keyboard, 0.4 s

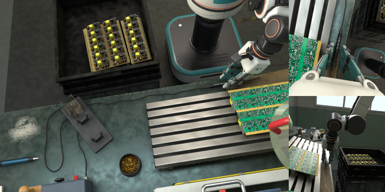R 243 818 400, -35 93 -11, -13 7 99, 25. Camera 852, -7 92 39, 100 7 0

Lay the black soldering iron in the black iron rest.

> r4 x25
